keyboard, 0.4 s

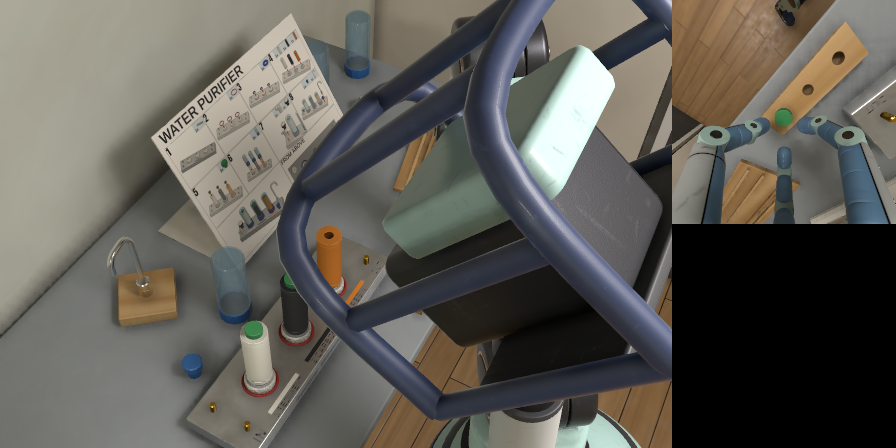R 190 1112 973, 0 100 -1, -96 0 29, 37, tips 0 -27 146, 23 13 147, -23 13 147. Base. Camera 1189, 0 75 66, 100 0 0

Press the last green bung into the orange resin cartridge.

> d2 f9 w1 e1 x1
